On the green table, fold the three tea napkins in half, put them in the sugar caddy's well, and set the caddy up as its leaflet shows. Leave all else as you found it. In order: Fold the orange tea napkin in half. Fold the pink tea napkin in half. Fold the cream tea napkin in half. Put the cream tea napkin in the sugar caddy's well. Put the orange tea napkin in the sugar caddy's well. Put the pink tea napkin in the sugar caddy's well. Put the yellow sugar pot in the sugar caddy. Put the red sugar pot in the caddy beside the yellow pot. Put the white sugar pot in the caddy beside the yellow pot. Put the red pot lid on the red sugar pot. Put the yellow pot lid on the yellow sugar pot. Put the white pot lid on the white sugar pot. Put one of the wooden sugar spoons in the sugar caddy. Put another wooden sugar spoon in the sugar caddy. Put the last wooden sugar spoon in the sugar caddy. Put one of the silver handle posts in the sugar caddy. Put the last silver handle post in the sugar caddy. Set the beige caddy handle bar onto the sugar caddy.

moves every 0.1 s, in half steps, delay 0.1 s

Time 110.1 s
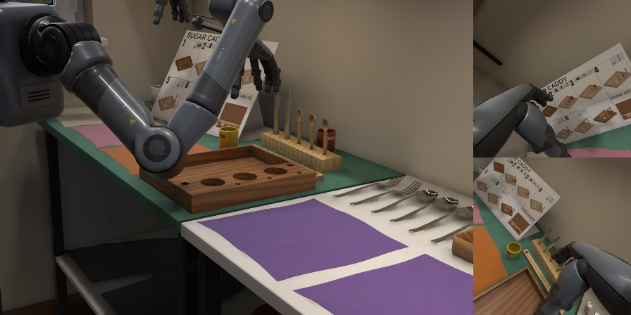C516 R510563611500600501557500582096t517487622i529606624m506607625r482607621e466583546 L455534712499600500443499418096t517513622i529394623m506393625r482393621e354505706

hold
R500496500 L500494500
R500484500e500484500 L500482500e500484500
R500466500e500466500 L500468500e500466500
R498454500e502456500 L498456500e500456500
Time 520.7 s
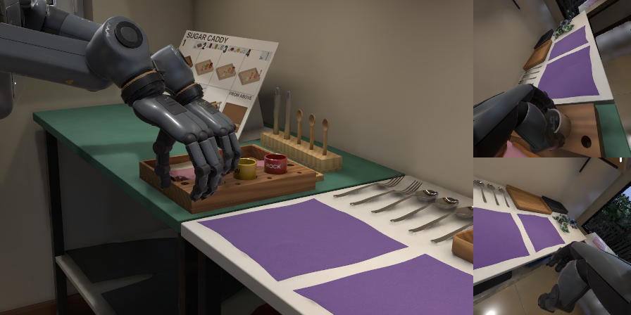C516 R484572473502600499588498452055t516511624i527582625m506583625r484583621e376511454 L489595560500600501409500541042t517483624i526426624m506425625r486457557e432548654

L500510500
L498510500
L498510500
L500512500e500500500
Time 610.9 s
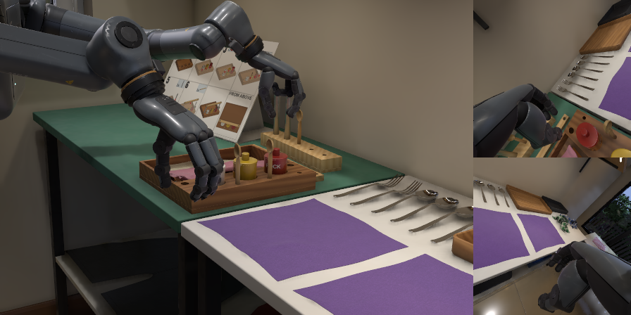C516 R484572473502600499588498452055t516511624i527582625m506583625r484583621e376512454 L526572591506600499401506487024t517473623i525433624m506433624r487460566e435544649

L525496576488500498500
L523498573
L523498573502498500500e491488529
L521500573508498501500
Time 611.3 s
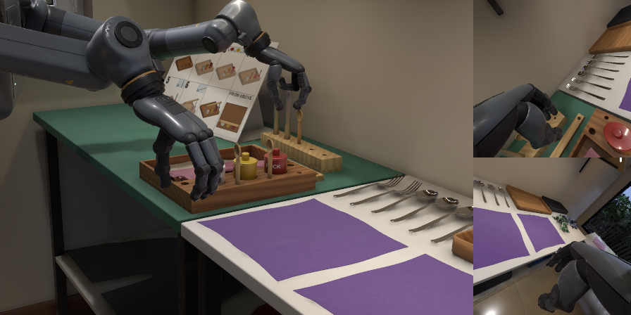C516 R484572473502600499588498452055t516511624i527582625m506583625r484583621e376512454 L531571607507600493401506486024t517473623i525433624m506433624r487460566e432545658

L522500571514498503500
L522502571516498503500
L521500573516498503500
L519502573516498503500
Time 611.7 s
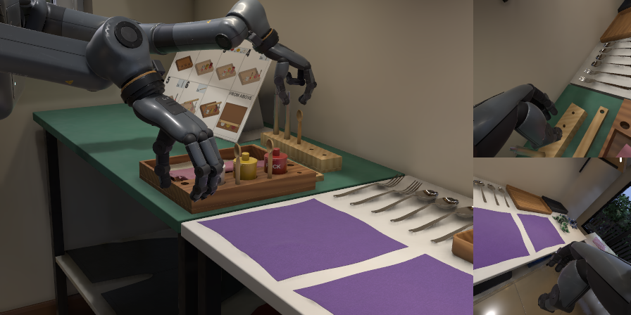C516 R484572473502600499588498452055t516511624i527582625m506583625r484583621e376512454 L536572623505600503401505485024t517473623i525433624m506433624r487460566e431542662

L520506569514498501500
L519514562510498500500
L517518554508498501500
L512518537504500501500
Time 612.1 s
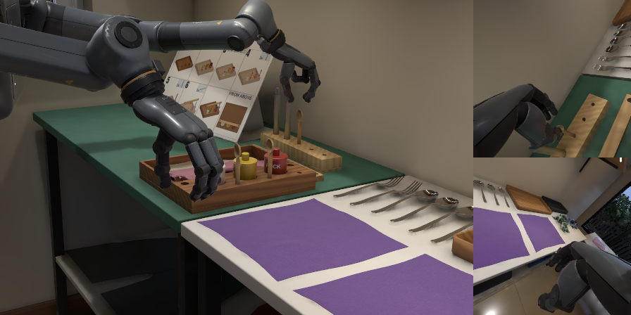C516 R484572473502600499588498452055t516511624i527582625m506583625r484583621e376512454 L540574638504599512401505485024t517473623i525433624m506433624r487460566e431540663

L505512519
L501506508
hold
hold
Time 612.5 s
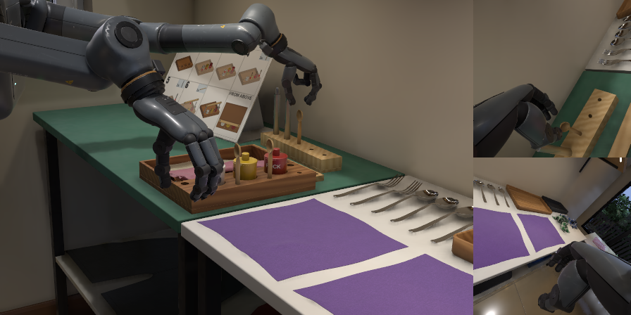C516 R484572473502600499588498452055t516511624i527582625m506583625r484583621e376512454 L541576642504599513401506485024t517473623i525433624m506433624r487460566e431540663

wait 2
L500504498
L500508498
L500514498
L500520498
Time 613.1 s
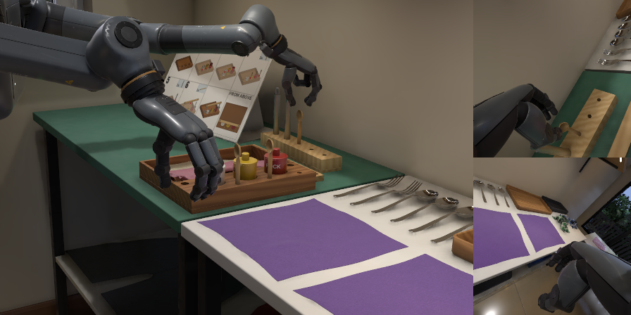C516 R484572473502600499588498452055t516511624i527582625m506583625r484583621e376512454 L541577641504599513401506485024t517473623i525433624m506433624r487460566e431541663

L500526498
L500528500e498504502
L500528500
L500526500
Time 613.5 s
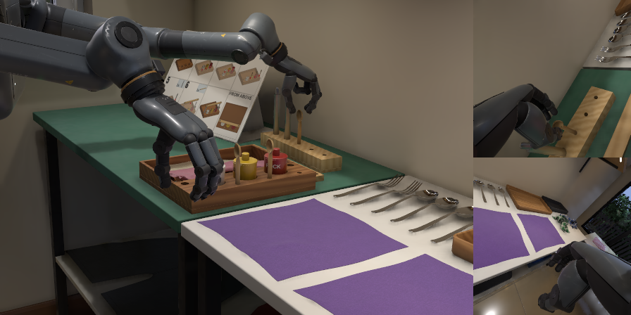C516 R484572473502600499588498452055t516511624i527582625m506583625r484583621e376512454 L541582641503599513401505485024t517473623i525433624m506433624r487460566e431542662

L500528500
L500526500
L500524500
L500524500
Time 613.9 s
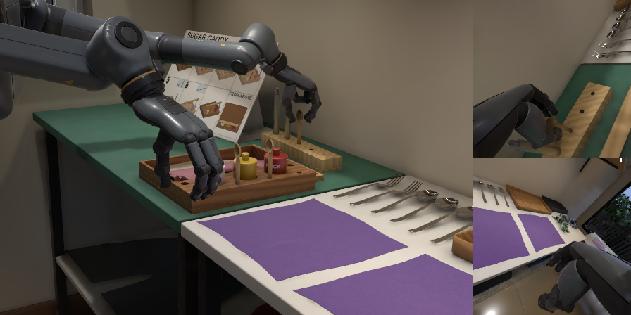C516 R484572473502600499588498452055t516511624i527582625m506583625r484583621e376512454 L542588641504599513401506485024t517473623i525433624m506433624r487460566e430544662

L500518500
L500510500
L500504500
hold
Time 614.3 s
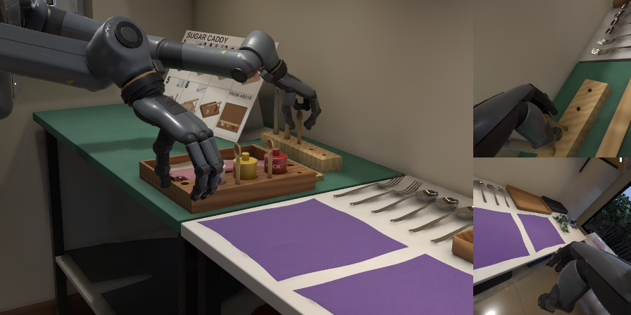C516 R484572473502600499588498452055t516511624i527582625m506583625r484583621e376512454 L542592641503599513401505485024t517473623i525433624m506433624r487460566e430546661

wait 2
Lt500495500i500504500m500504500
hold
Li500504500m500504500
Lt500496500i500504500m500504500
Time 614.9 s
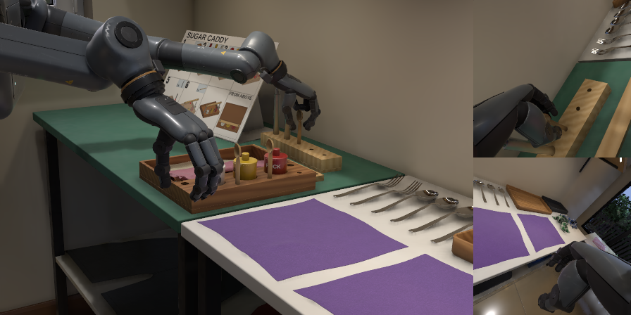C516 R484572473502600499588498452055t516511624i527582625m506583625r484583621e376512454 L542592641504599513401506485018t517470623i525436624m506436624r487460566e430546661

Lt500496500i500504500m500504500
Li500504500m500504500
Lt500496500i500505500m500504500
Lt500496500i500505500m500504500
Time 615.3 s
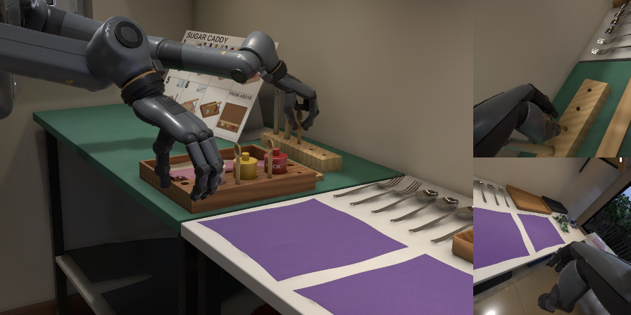C516 R484572473502600499588498452055t516511624i527582625m506583625r484583621e376512454 L542592641504599513401506485009t517465623i525440625m506440624r487460566e430546661

Lt500496500i500505500m500504500
Lt500501500i500505500m500499500
Lt500497499i500501499m500502499
Lt501491497i500503498m500504498r500500498
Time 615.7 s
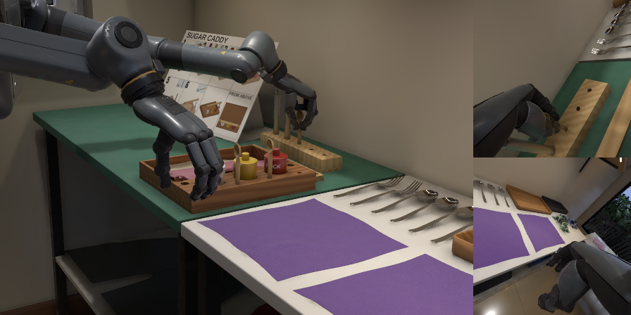C516 R484572473502600499588498452055t516511624i527582625m506583625r484583621e376512454 L542592641504599513401506485003t517463624i524446625m506443625r487460566e430546661

Lt501486495i500504497m500507497r500500497
Lt501491497i500503499m500505498
Lm500506497r500500497
Lt500493498i500501500r500500497
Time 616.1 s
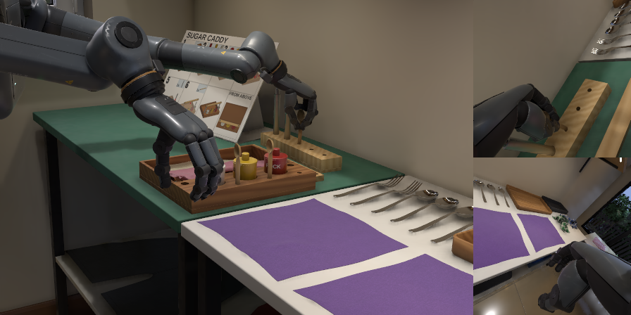C516 R484572473502600499588498452055t516511624i527582625m506583625r484583621e376512454 L542592641504599513401506485000t518460623i524449623m506443624r487460564e430546661

hold
Lr500500497
hold
hold
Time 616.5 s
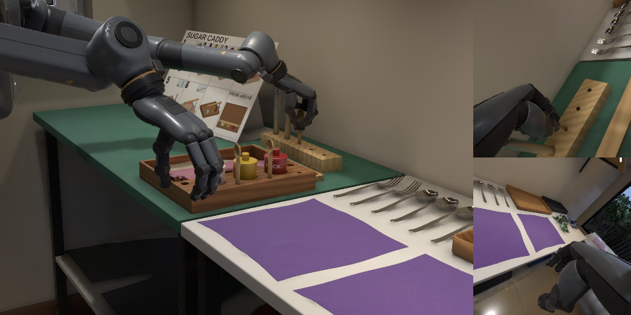C516 R484572473502600499588498452055t516511624i527582625m506583625r484583621e376512454 L542592641504599513401506485000t518460623i524449623m506443624r487460560e430546661

L500496500r500499498
L500490500
L500484500
L500482500t499492497r500499499
L500478500
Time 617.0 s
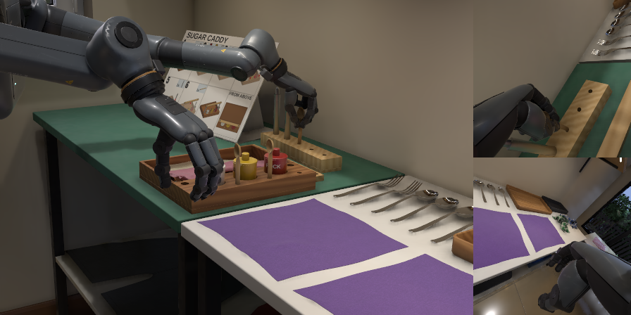C516 R484572473502600499588498452055t516511624i527582625m506583625r484583621e376512454 L542590641504599513401506485000t518460623i524449623m506443624r487459558e430545661

L500476500
L500474500
L498472498
L500464490
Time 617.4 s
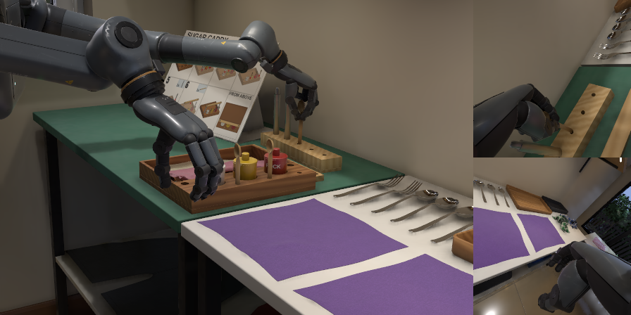C516 R484572473502600499588498452055t516511624i527582625m506583625r484583621e376512454 L542585641504599513401506485000t517460623i524449623m506443624r487458557e430544662

L500458476500502500500
L500468457
L499482441500504500500
L500490435500504500500i500499500m500507497r500499499
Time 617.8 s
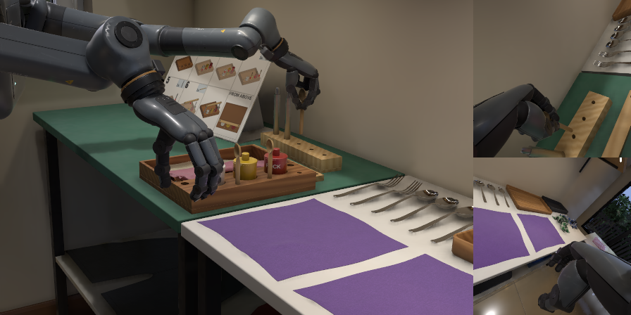C516 R484572473502600499588498452055t516511624i527582625m506583625r484583621e376512454 L542578636504599513401506486000t517460623i524449623m506443624r487458557e432541660

L500492435500504500500e513490472
L498492435500504500500
L498490435500504500500
L496496434
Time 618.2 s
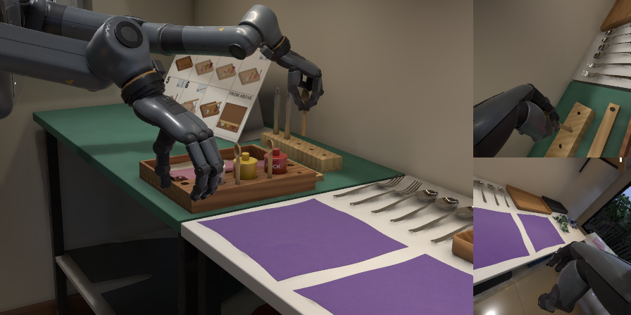C516 R484572473502600499588498452055t516511624i527582625m506583625r484583621e376511454 L542576621504599513401506489000t517460623i524448623m506443624r486457556e435539654

L496496434
L494500434
L494500434
L494498434
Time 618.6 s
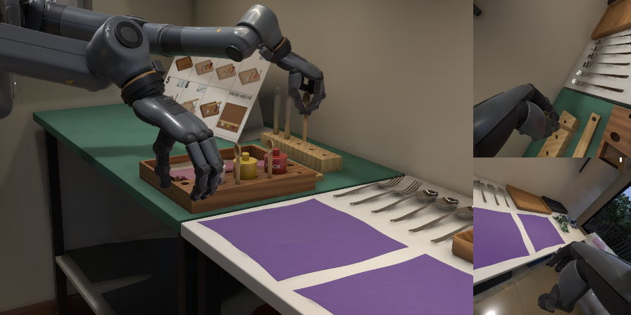C516 R484572473502600499588498452055t516511624i527582625m506583625r484583621e376511454 L541575607504599513401505490000t517460623i524448623m506443624r486457556e437539646

L494500434
L494502434
L494500434e506486456
L492502435t499493498i500501500m500508496
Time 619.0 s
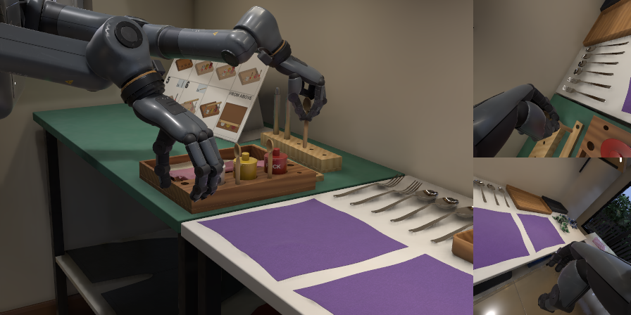C516 R484572473502600499588498452055t516511624i527582625m506583625r484583621e376511454 L540575592504599513401506490000t517460623i524448623m506443624r486457556e439538636

L487506439
L483518450
L482528464
L489530480
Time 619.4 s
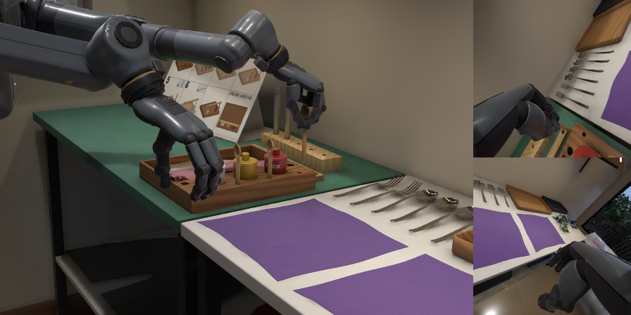C516 R484572473502600499588498452055t516511624i527582625m506583625r484583621e376512454 L537577579504599513401506490000t517460623i524448623m506443624r486457556e439537628

L497524493
hold
L498504500
hold
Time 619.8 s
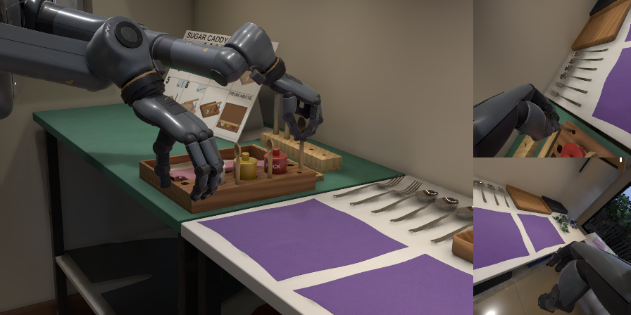C516 R484572473502600499588498452055t516511624i527582625m506583625r484583621e376512454 L536582577504599513401506490000t517460623i524448623m506443624r486457556e438540626

hold
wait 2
L500500502
L500504502498500502500i500499500m500508496
L498506502496500501500
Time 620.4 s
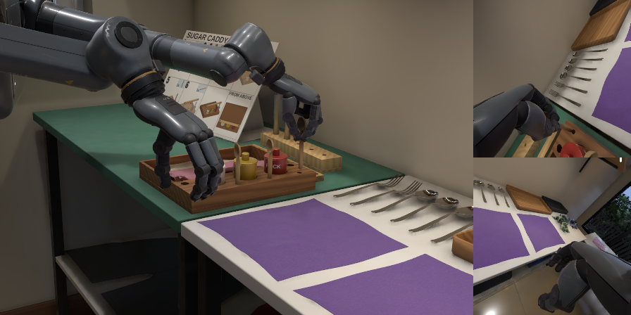C516 R484572473502600499588498452055t516511624i527582625m506583625r484583621e376512454 L535582577504599513401506490000t517460623i524448623m506443624r486457556e438540627

L498508502
L498510502
L500512502
L500510502
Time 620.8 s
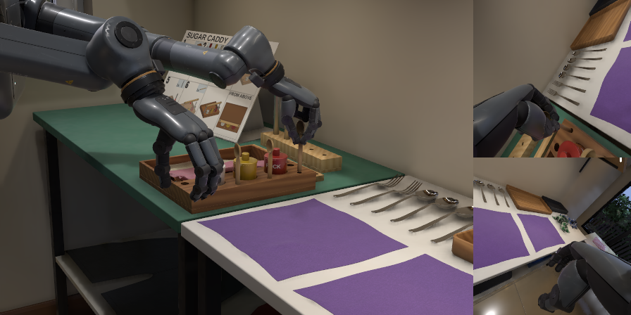C516 R484572473502600499588498452055t516511624i527582625m506583625r484583621e376512454 L535584577504599511401505490000t517460623i524447623m506443624r486457556e438541627

L500512500t499492497i500501500
L500500500t499490496i500502500m500509496
hold
hold
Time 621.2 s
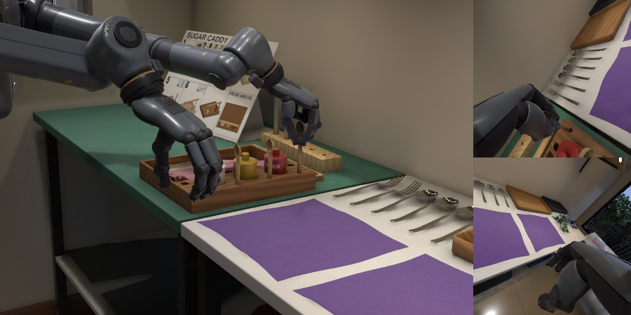C516 R484572473502600499588498452055t516511624i527582625m506583625r484583621e376512454 L535584577504599511401505490000t517460623i524447624m506443624r486457556e438541627

Lt499490496
hold
hold
hold
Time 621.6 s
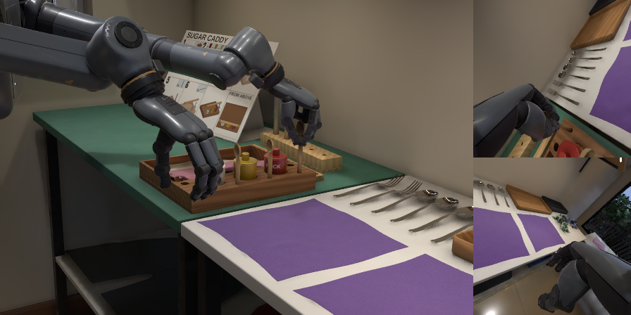C516 R484572473502600499588498452055t516511624i527582625m506583625r484583621e376512454 L535584577504599511401505490000t517460623i524447624m506443624r486457556e438541627

L500498500
L498498500
L498502500
L498506500
L500508500
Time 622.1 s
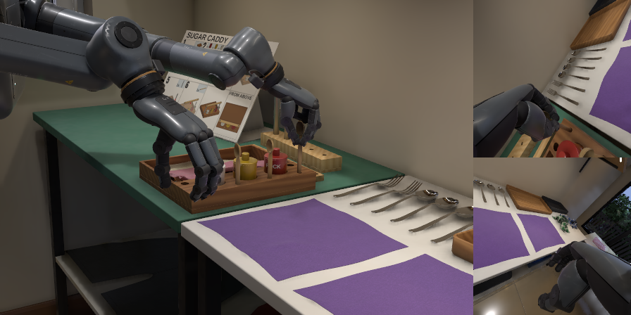C516 R484572473502600499588498452055t516511624i527582625m506583625r484583621e376512454 L535585577504599511401505490000t517460623i524447624m506443624r486457556e438541627

L500508500
L500508500
L500508500
L500508500
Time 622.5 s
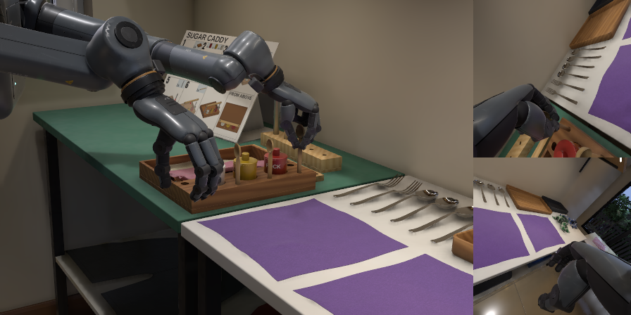C516 R484572473502600499588498452055t516511624i527582625m506583625r484583621e376512454 L535586577504599511401505490000t517460623i524448624m506443624r486457556e438542627

L498508500
L498508500
L500508500
L500508500
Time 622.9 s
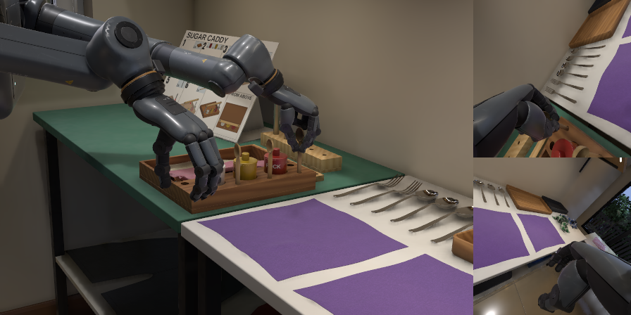C516 R484572473502600499588498452055t516511624i527582625m506583625r484583621e376512454 L535588577504599511401505490000t517460623i524448624m506443624r486457556e438543627

L500508500
L500510500
L500510500
L500508500
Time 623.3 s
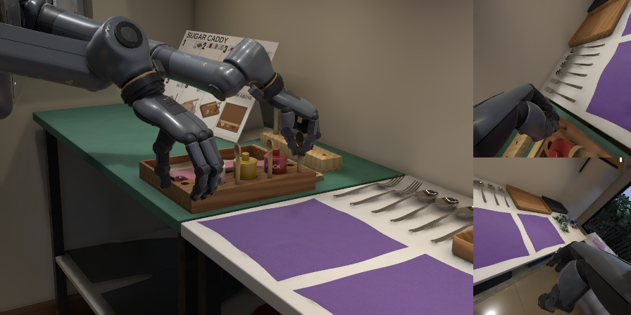C516 R484572473502600499588498452055t516511624i527582625m506583625r484583621e376512454 L535590577504599511401505490000t517460623i524448624m506443624r486457556e437544627

L500508500
L500508500
L500506500
L500504502
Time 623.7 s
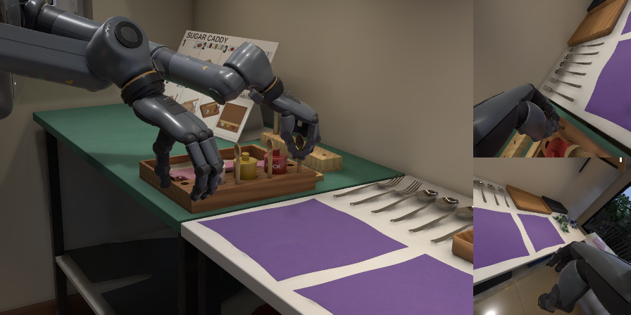C516 R484572473502600499588498452055t516511624i527582625m506583625r484583621e376512454 L535592577504599511401505490000t517460623i524448624m506443624r486457556e437545626

L500500500t499489496i500502499m500510495
hold
Lt499488496
hold
hold
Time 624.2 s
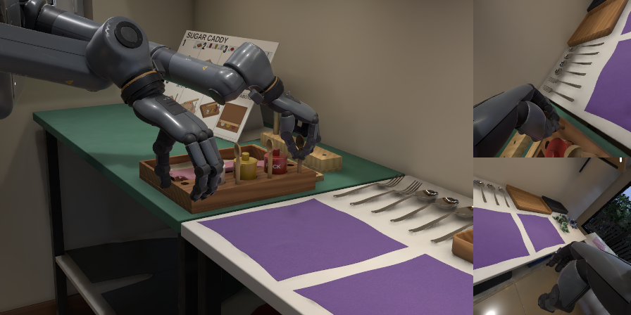C516 R484572473502600499588498452055t516511624i527582625m506583625r484583621e376512454 L535592576504599511401505490000t517460623i524448624m506443624r486457556e437545626

hold
Lt499489495
L500500502t499495498i500501500m500505498
Lt500501500i500499500m500499500
Lt500501500
Lt500501500i500498500m500498500
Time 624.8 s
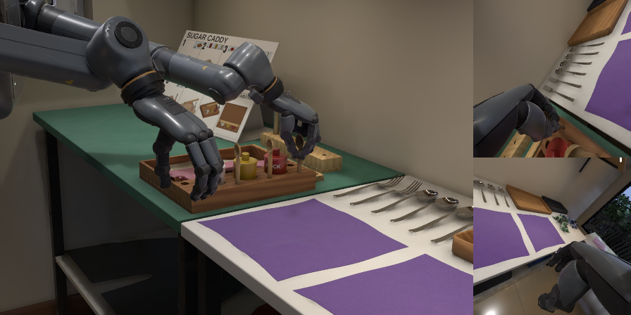C516 R484572473502600499588498452055t516511624i527582625m506583625r484583621e376512454 L535592577504599511401505490000t517461623i524448624m506443624r486457556e437545626

Lt500502500i500497500
Lt500501500i500499500m500500499
L500498500t500505500i501493500m500496500r500501502
L500494500t500503500i500496500m500498500r500501505
